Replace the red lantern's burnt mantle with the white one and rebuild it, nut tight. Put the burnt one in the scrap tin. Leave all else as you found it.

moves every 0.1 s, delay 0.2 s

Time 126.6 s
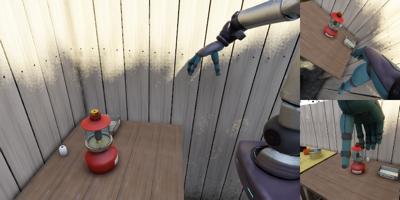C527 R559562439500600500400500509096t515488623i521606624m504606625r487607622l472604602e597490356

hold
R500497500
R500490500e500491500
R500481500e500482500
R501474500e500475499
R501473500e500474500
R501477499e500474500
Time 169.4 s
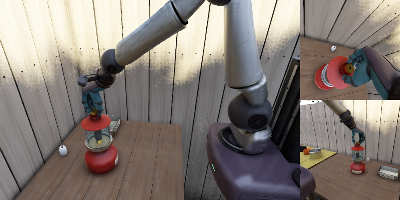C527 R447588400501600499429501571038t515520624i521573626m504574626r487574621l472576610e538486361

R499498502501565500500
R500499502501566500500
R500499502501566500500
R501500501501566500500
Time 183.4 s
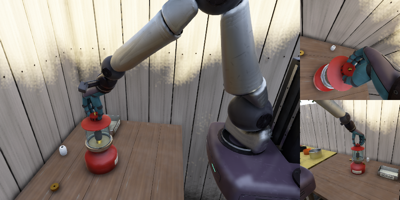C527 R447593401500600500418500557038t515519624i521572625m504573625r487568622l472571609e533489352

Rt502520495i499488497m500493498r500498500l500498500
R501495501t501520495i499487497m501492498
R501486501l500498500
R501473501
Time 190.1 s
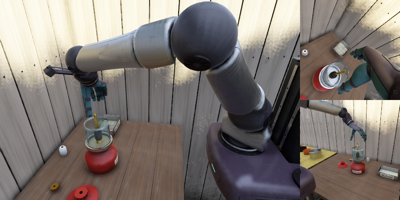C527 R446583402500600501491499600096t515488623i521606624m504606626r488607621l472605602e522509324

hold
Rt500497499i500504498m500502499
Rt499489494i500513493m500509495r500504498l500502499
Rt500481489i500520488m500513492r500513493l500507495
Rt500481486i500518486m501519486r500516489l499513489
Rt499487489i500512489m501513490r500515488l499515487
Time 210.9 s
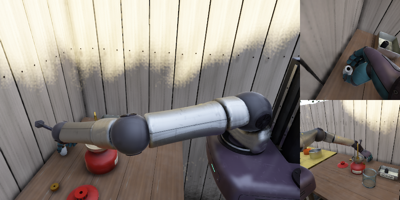C527 R398648415456590504508500600025t515527625i522566626m504566625r488566622l472567609e490569340

Rt500508498i499498499l500498500
Ri500496499m500497499r500497500l500497500
hold
hold
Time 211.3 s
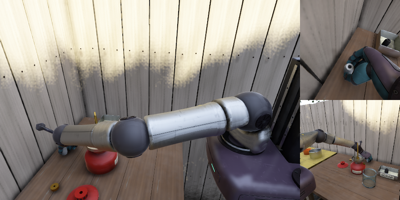C527 R398649415456590504508500600024t515528624i521567625m504567625r488562622l472564609e490570340

R502491500500501500500
R503481500
R507465498500501500500
R513453497500502500500
R520445495500503499500
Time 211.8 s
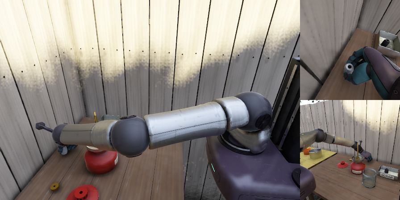C527 R399644414457590504509500600024t515528624i522566625m504567625r488561622l473563609e490566339

R525442494500503499500
R529442493500504499500
R532443492500504499500
R534444491500504499500
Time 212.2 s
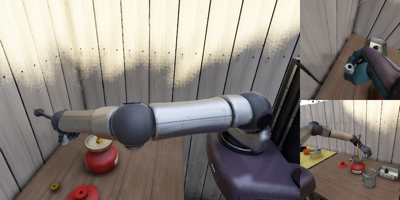C527 R405627413457590505512500599024t515528624i522566625m504567625r488561622l473563609e495550331

R535444491500504499500
R537446491499504499500
R538447491500504499500e528465479
R540449490500504499500e531467479
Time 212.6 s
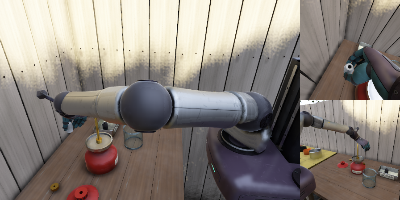C527 R417608409458591508517499599024t515528624i522566625m504567625r488561622l473563609e503535323

R541450489500504499500e533470479
R543451489499504499500
R544453489499504499500
R542461490500503499500
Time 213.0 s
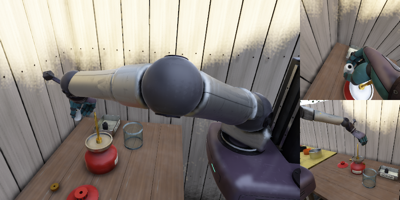C527 R432588405460591509522500598024t515528624i522566625m504567625r488561622l473563609e515523316

R539471491500503499500
R529487493
R519499496
R510505499
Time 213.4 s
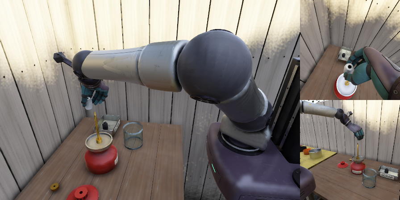C527 R445577402461591510525500597024t515528624i522566625m504567625r488561622l473563609e527515311

hold
hold
hold
hold
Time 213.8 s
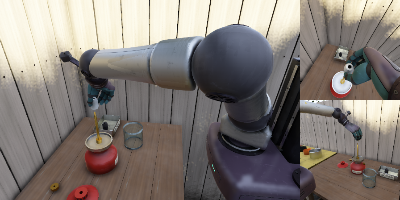C527 R448578401461591511525500597024t515528624i522566625m504567625r488561622l473563609e528515310

R500504500
R499509499500500501500
R500514499
R501516500
R501517501
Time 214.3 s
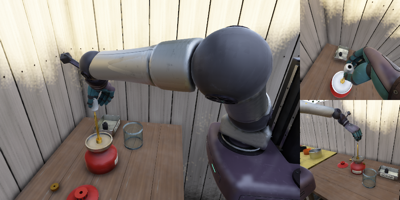C527 R447580401461591511525500597024t515528624i522566625m504567625r488561622l473563609e527516310

R501518501
R501520501
R502522501
R501529501
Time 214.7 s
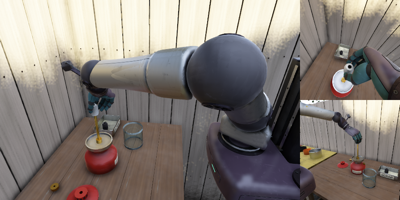C527 R447586401460591511526500597024t515528624i522566625m504567625r488561622l473563609e525519309

R501535501
R501540501
R502541501
R502540501
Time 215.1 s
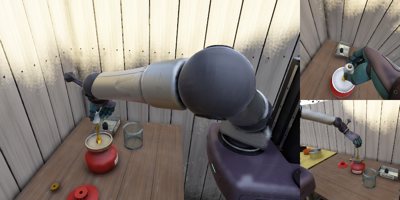C527 R447599401460591511525500597024t515528624i522566625m504567625r488561622l473563609e522524308

R502537501
R501529501
R501521501
R501511500
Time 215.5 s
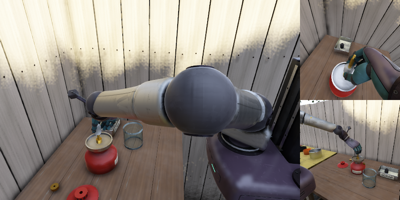C527 R447611401460591511525500597024t515528624i522566625m504567625r488561622l473563609e518530308

hold
hold
R502500501
hold
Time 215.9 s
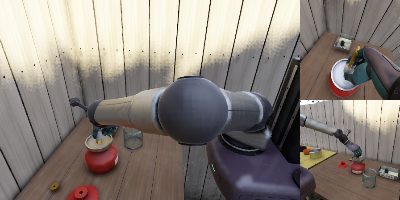C527 R447615401460591511525500597024t515528624i522566625m504567625r488561622l473563609e517532308

hold
R501499501t501503500i499498500m500499500
R501498501t499500500i499500500m500500501
Rt500498500i500502500m500502500r500502500l500502500
R502497501t500496500i501504500m500504500r500505500l500505500
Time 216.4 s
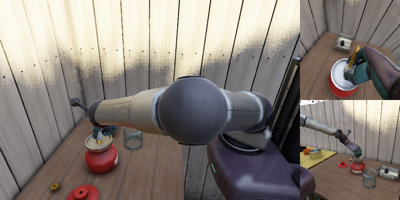C527 R447615401460591511525500597025t515527625i521567626m504568625r488561622l473563609e517532308

R505496500t500490500i501509500m500510500r500514500l500513500
R509494498i500508500m500507500r500512500l500513500
R517490496t500494500i499505500r500509500
R523487495i499501500l500504500
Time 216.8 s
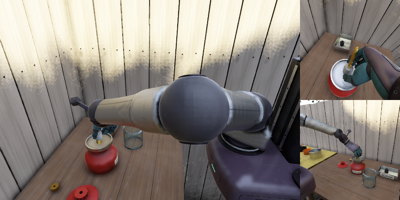C527 R449613400460591511525500597043t515518625i522576626m503576625r488574622l473576609e518531308

R528485496499501499500
R531485500499501497500
R536487513498503493500
R540491529497504490500t500495500i500505500m501505500r500506500l500505500
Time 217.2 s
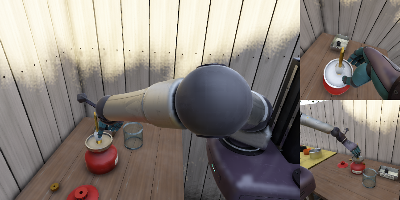C527 R457609399461592510526500597044t515517625i521576626m503576625r488576622l472579609e524525306

R539499544495506487500t500483500i500517500m501517500r500517500l500513499
R536507554495507485500t500473499i500524500m500527500r500524501l500521495
R531515559494507484500t500471495i500529495m500525498r500524497l501521491
R527521559494507484500m500520496r500519496
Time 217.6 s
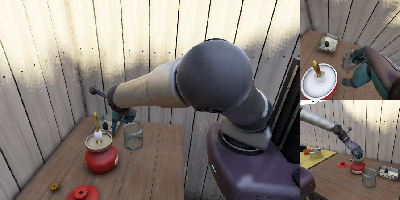C527 R470608412475597508532500595077t515501625i521593626m504593626r488593623l472593608e520519315

R523529554494507485500r500512496l500507496
R518534546495506487500m500505498l499505497
R512533531496504490500
R507526518497503494500l499504497
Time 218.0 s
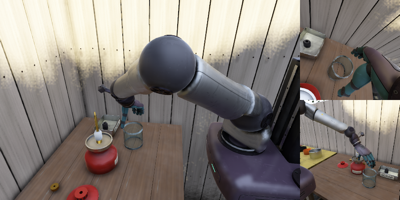C527 R479618430494600503540500592096t515483620i521612621m504612622r488612618l473605601e505523332

R504516507
Rl499504497
R501502501500500499500l499503498
hold
